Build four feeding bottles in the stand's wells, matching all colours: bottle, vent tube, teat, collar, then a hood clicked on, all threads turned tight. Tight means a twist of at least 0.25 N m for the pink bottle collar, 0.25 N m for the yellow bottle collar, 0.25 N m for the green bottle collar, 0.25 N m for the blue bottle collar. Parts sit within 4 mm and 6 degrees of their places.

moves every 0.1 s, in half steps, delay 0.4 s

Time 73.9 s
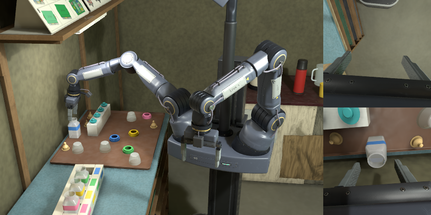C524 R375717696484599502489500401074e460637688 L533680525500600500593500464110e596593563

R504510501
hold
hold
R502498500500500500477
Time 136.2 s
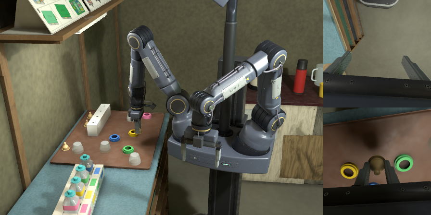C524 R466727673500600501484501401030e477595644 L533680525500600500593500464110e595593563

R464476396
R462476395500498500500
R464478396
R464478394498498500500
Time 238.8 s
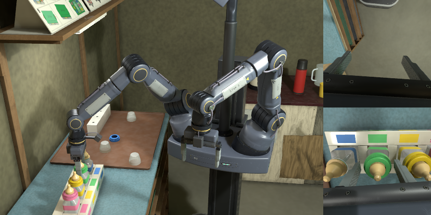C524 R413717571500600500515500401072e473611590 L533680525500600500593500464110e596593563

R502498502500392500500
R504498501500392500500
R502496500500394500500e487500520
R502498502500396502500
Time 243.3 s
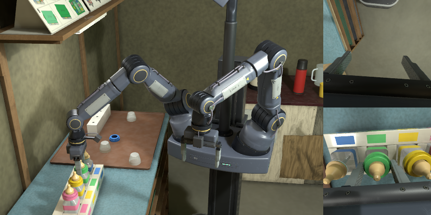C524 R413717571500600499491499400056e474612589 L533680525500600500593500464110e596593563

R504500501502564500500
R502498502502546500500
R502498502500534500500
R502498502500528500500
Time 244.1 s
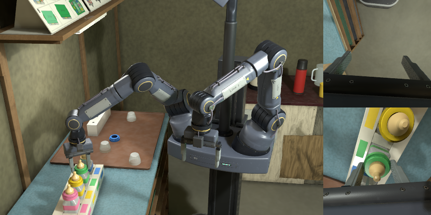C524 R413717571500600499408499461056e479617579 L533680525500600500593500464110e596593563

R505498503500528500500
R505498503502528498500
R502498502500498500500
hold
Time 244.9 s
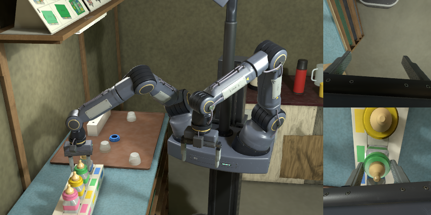C524 R413717570499600500401499488056e481618577 L533680525500600500593500464110e596593563

hold
hold
hold
hold
R502496502
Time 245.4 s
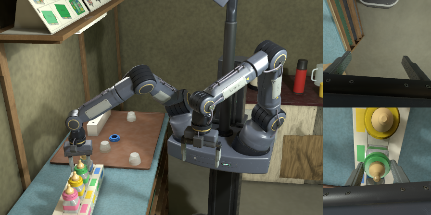C524 R413717570500600500401500485056e480618577 L533680525500600500593500464110e596593563

hold
R502498502500484502500
R502498502500464502500
R502498502500444500500
R502498502500432500500
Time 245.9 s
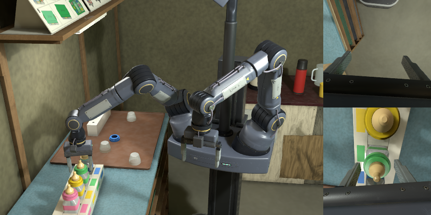C524 R413717570500600500401499485072e480618577 L533680525500600500593500464110e596593563

R502498500500424500500
R502494502500424500500
R502474502500450502500
R503450506500478502500e514478514
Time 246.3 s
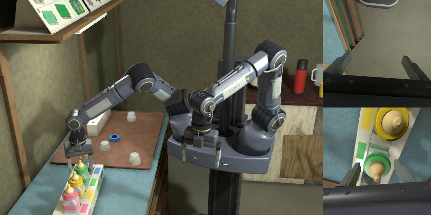C524 R413717570499600500405499468072e479617579 L533680525500600500593500464110e596593563

R507430521500484500500e520464525
R510418541500476500500e521452545
R514430563500468500500
R516450577500464500500
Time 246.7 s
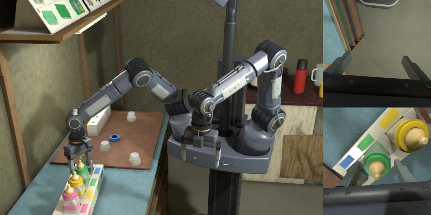C524 R413715571499600499437499422072e478613584 L532680525500600500593500464110e596593563

R515472585502462500500
R515486589502462500500
R518494592502460500500
R518500590500460500500
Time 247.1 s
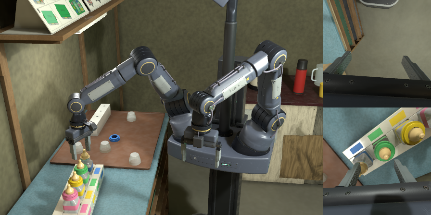C524 R414700578499600499451498413072e482603594 L533680525500600500593500464110e596593563

R517506588500462500500
R515510589502462500500
R516514591502462500500
R517516588500462500500
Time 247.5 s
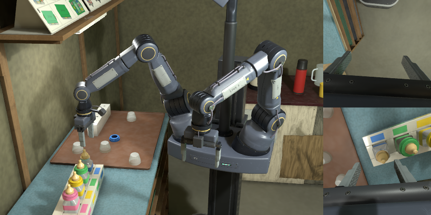C524 R417696597499600499479499402072e483595609 L533680525500600500593500464110e596593563

R517518588500460500500
R515518587502462500500
R517520584502462500500
R517522586500462500500
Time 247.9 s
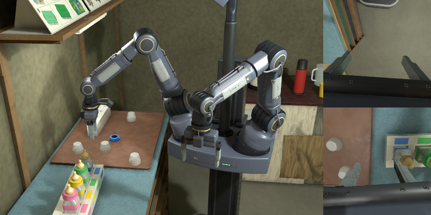C524 R420699616500600499507499400072e483592622 L533680525500600500593500464110e595593563

R515524589500460500500
R515526587500462502500
R517528584502462502500
R517530586502460500500
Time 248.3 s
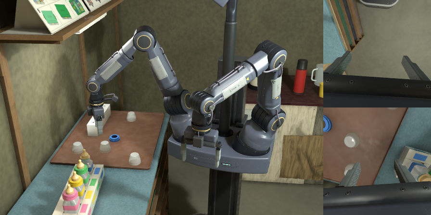C524 R423703633500600500532500405072e481592630 L533680525500600500593500464110e595593563

R515532585500460500500
R515536583500460500500
R516538580500460502500
R516544580500460502500
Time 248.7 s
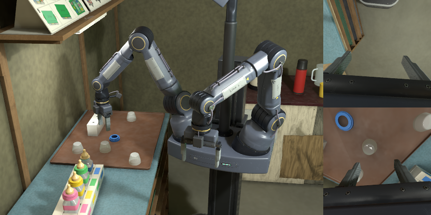C524 R427709653500600500560500420072e477594634 L533680525500600500593500464110e595593563

R515554575502462500500
R512566567502466500500
R509566547500478500500
R506554525500490502500e463540522
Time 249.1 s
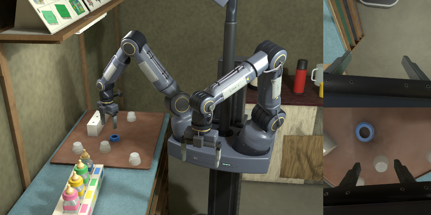C524 R429716669500600499579500439072e468600637 L533680525500600500593500464110e595593563

R505530507
R504508501
hold
R502498502
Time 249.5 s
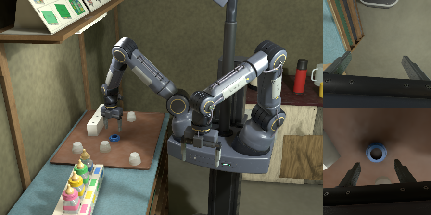C524 R431731685500600500592500462072e457610645 L532680525500600500593500464110e595593563

R502502502
R502518502
R500538502
R500544502
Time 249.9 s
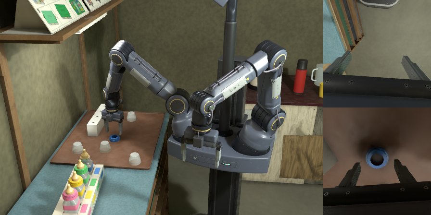C524 R432735686500600500593500463072e455612646 L533680525500600500593500464110e595593563

R502538502
R502520500500500500500
hold
hold
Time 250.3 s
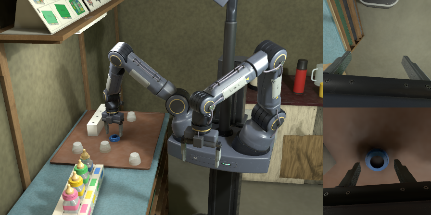C524 R432738686500600500593500463072e452615648 L533680525500600500593500464110e595593563

hold
R502500502500500500474
hold
R502498500
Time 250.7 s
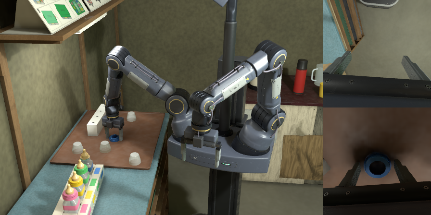C524 R432745686500600500593500463072e450619649 L533680525500600500593500464110e595593563

hold
hold
hold
hold
hold
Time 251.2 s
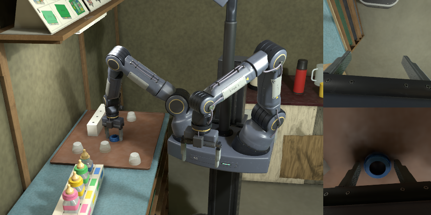C524 R432745686500600500593500463072e450619649 L533680525500600500593500464110e595593563

hold
hold
R502488500
R502468498500498500500
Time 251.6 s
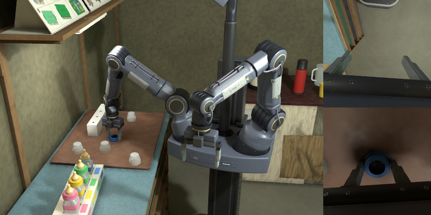C524 R432745686500600500593500463057e450619649 L533680525500600500593500464110e595593563

R500448484500492500500
R494434460500480500500
R491436443500472500500
R490444433500466500500
R490454431500464500500
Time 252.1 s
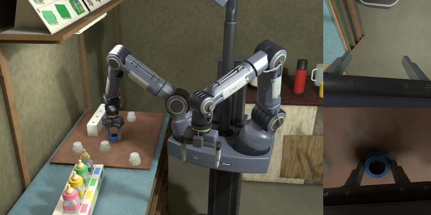C524 R432742685500600500593500463057e451617648 L532680525500600500593500464110e595593563

R487458429500464500500
R487462429498464500500
R487462427498462500500
R489464425500462500500
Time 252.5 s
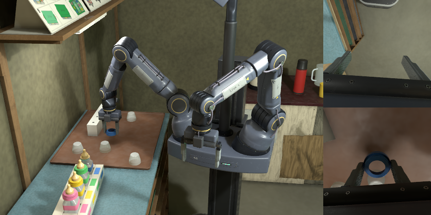C524 R430729674500600500598500482057e460606641 L533680525500600500593500464110e595593563

R488464423500464500500
R488466423500464500500
R486468423500462500500
R487470425498464500500
